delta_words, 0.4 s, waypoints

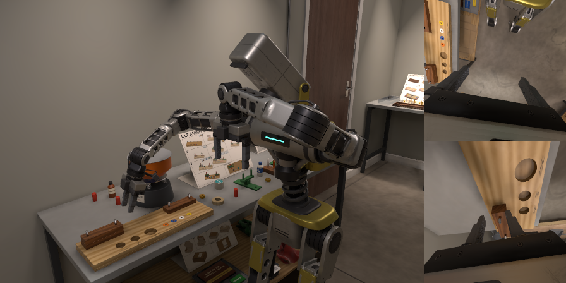R -351 644 1183, -30 95 -10, 63 12 -76, 44. L 48 381 978, 0 100 0, 66 0 -75, 110. Base. Camera 773, -1 31 95, 100 3 0

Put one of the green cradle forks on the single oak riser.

R right 0 close 1 L right 0 tipaway 0 B403500499
